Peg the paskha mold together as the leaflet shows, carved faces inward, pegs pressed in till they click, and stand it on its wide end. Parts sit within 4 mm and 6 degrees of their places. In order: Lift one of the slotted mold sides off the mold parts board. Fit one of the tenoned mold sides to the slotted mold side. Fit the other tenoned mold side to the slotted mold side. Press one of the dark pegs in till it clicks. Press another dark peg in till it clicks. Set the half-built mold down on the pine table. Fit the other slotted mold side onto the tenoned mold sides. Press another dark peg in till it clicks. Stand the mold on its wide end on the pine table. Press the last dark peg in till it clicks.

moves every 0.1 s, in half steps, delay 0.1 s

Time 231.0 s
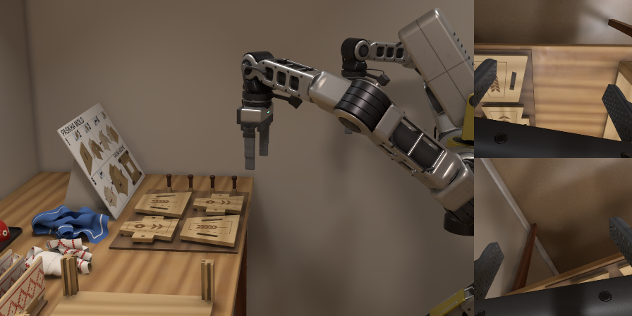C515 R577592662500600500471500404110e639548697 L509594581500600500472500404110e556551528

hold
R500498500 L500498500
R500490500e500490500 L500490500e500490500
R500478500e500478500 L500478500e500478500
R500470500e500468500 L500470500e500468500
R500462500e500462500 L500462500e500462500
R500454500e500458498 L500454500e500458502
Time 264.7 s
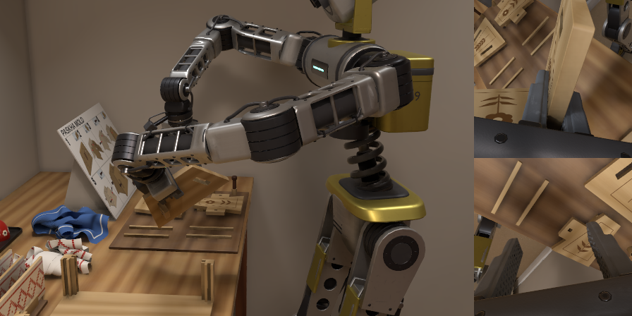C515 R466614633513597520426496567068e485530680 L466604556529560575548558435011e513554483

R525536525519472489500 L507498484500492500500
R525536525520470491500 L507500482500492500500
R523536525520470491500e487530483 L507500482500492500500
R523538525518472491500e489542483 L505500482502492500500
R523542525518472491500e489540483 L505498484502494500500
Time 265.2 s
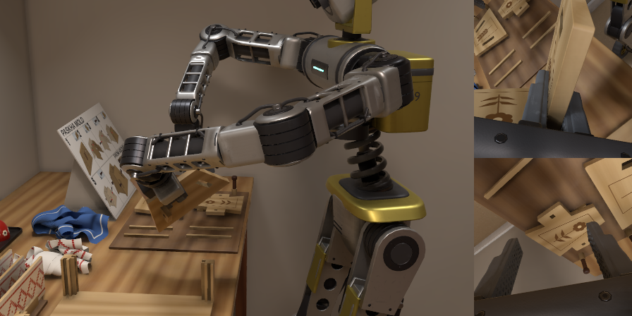C515 R472623639514591539411494546068e482536676 L467604552524560576553558438011e517554479

R523542525519472489500e491542482 L507498482500492500500
R523544525519472489500e491544478 L507498482500492502500
R521544523518472491500e493542480 L507500482500492500500
R519542521516474493500e497544482 L505500484500494500500
R517536519514478493500e499538486 L505500486502494500500
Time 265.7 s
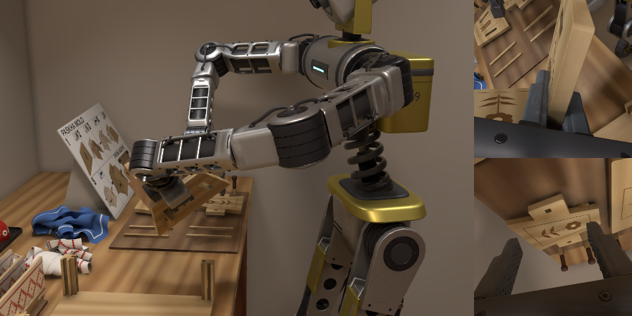C515 R478635645509581558402497520068e480547671 L469604547518560578557558442011e522553474

R511526513510484495500 L505498490502496500500
R506514506506492498500 L502498494
hold
R502502502500500500500
R500500500
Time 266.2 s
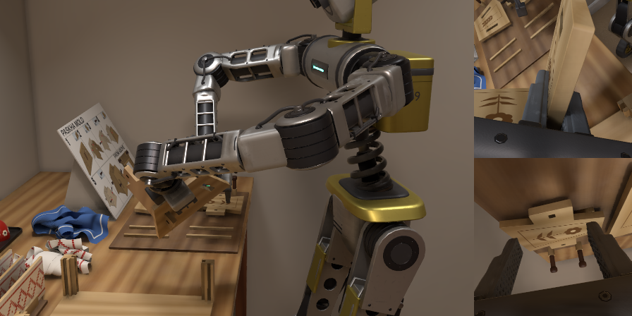C515 R481641648505576565400500508068e479553668 L470604545516560579559558444011e524553472

hold
R500502502
R502510504
R501520510500498500500
R501528514e511526515
R501534518e515532519
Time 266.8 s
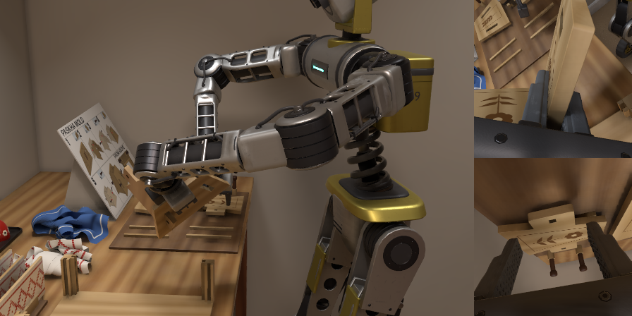C515 R481644650504576565400500507068e480554668 L470604545516560579559558444011e524553472

R503536520498500500500e511526511
R501532516e510520509
R501528514e510520509
R501520510e510518509
R500512506e510516509
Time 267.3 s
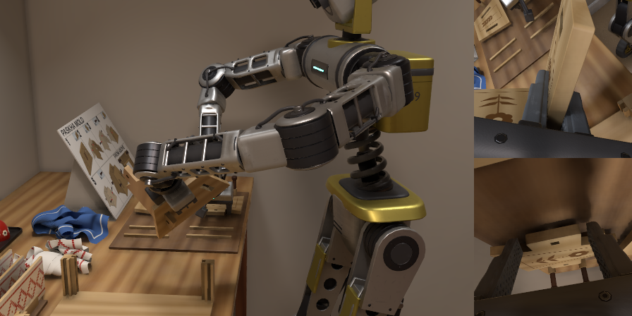C515 R481653654504576564400500507068e483562672 L470604545516560579559558444011e524553472

R500506502e506510504
Re502504502
R500500500
R500500500500500500460
R500500500500500500460
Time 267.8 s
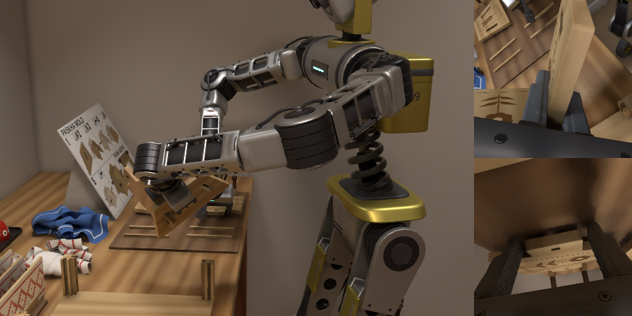C515 R481654655504576564400500507068e484564673 L470604545516560579559558444011e524553472

R500500500500500500460
R500500500500500500490
R500498500500500500490
R500492500500500500490
R500484500
R500472500 L500498500
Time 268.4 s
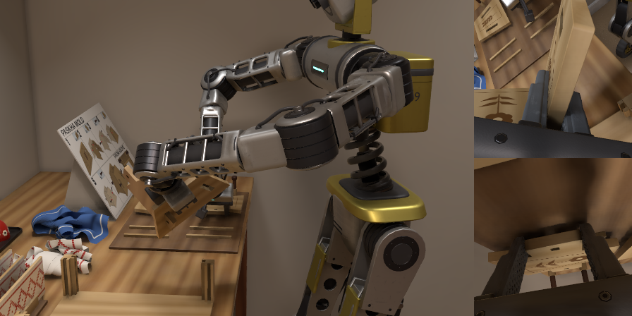C515 R481652655504577564400500507055e484563673 L470604545516560579559558444011e524553472

R500464502
R502460500
R500460500
R500468500
R500480500
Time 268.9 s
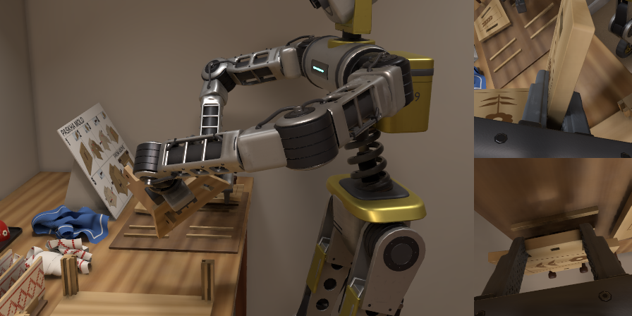C515 R481643655504577564400500507055e484558676 L470604545516560579559558444011e524553472

R500490500
hold
hold
hold
R500492496496498498500 L500500506502500502500
R503480490490494495500 L501502512502504504500
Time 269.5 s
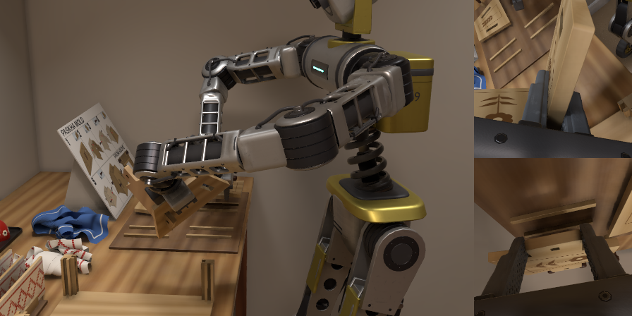C515 R481641655504577564400500506055e485556678 L469604545516560579559558444011e524553472

R503468482482492493500 L503506520504508504500
R501458478476490493500 L503508526506510506500
R501450474470490490500 L504510530506512506500
R503446472468488490500 L504510532506512506500
R502444470468488490500 L504510534506512508500
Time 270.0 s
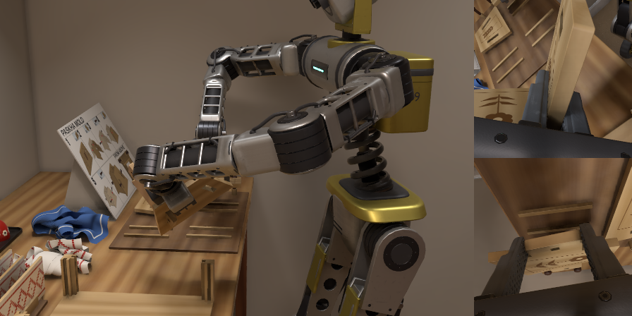C515 R482631649505589546400507497055e490547688 L470607552520558579552563442011e521557476

R502442470468488490500 L504510534506512508500
R503440472466486490500 L504512534508512506500
R503442474466486490500 L504512532508512506500
R503442474468488490500 L506512532506512506500
R503442472469488488500 L506510534506514506500
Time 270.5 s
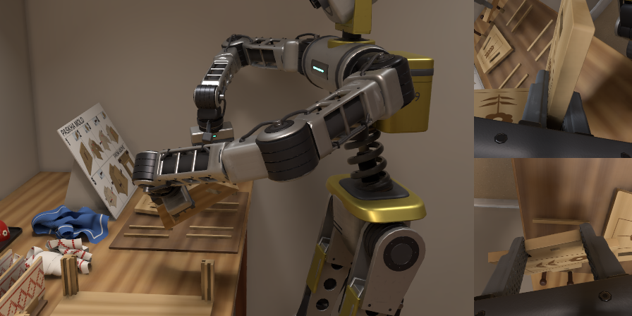C515 R482616642508598520402512482055e499542697 L471610560525555580541569440011e517560480

R503442472469486488500 L504510534508514508500
R503444472468488490500e527484519 L504512532508512508500
R505446472466488490500e525486515 L504512532506512506500
R505446472466488490500 L504510532506512506500
R503448472468488490500 L504512534506512506500
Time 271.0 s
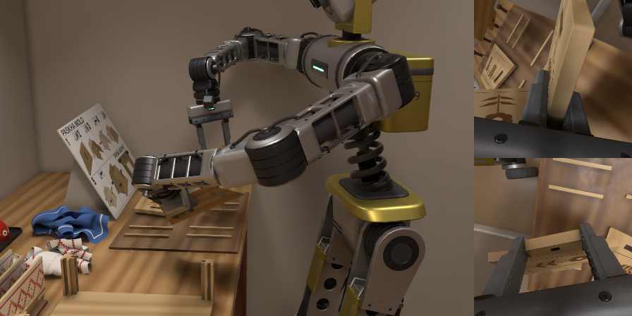C515 R484601634517598491407513467055e507538703 L473613569532552579529574440011e513565487

R504452470468486490500 L504512532506512506500e485508527
R506456470466486490500 L504512532508512506500e485508527
R506458470466488490500 L504510532508512508500
R506462470468488490500 L506512532506512508500
R506466468468488490500 L504510532506512506500
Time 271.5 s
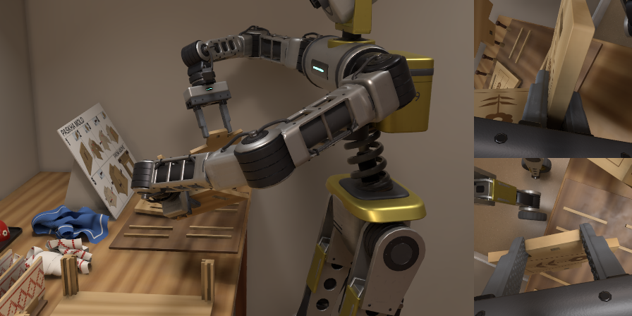C515 R485587626529588462413508451055e510538705 L474617579538550578516579441011e508568496

R506472468466486490500 L504512534506514506500
R506476468466486490500 L504512534508514506500
R508482466466488490500 L504512532508512506500
R510488464468488490500 L504512532506512506500
R508496462468488490500 L506512532506512506500
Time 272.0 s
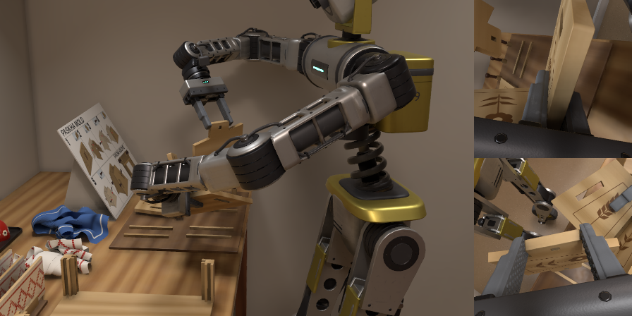C515 R487580616542569442420498440055e509540704 L475621588545548575504583444011e505572506

R508502464468488490500 L504510532506512508500
R508506464468488490500 L504510530506512506500
R508508466470488492500e477516483 L505510528506510506500
R505508474478492493500e481510485 L503508522506508504500
R505506482486496495500 L501504514504506502500
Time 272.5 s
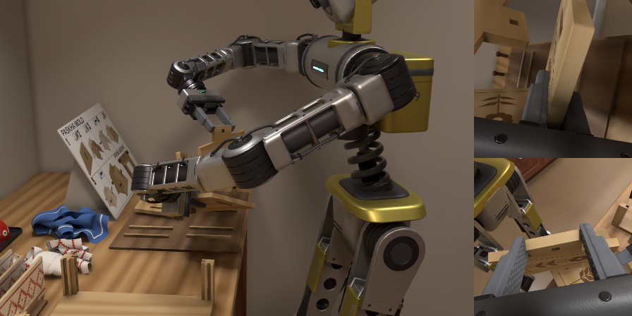C515 R489582607555547431427486433055e503545700 L477624596550548572493585448011e503575516

R502504492
R502502498498498500500
hold
hold
R498502498
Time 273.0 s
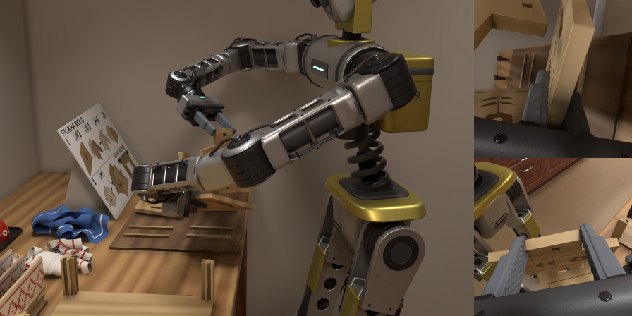C515 R489582605557543430428484432055e502545700 L477624597551547572492586449011e503575517

R498504496498500500500
R498510494498502500500
R500514492
R502518492
R500522492498500502500
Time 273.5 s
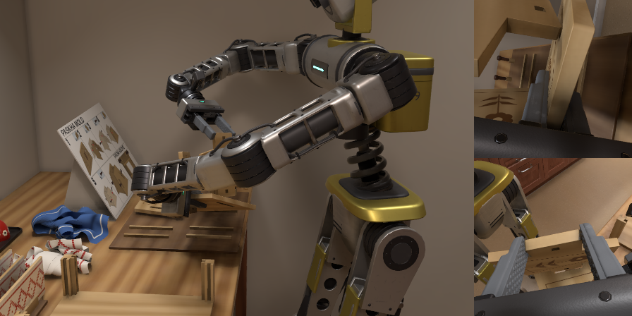C515 R489585604556542429428483433055e501546699 L477624598551547572492586449011e503575517

R500524492
R502524492500500500500
R502522492
R500520494
R500516496
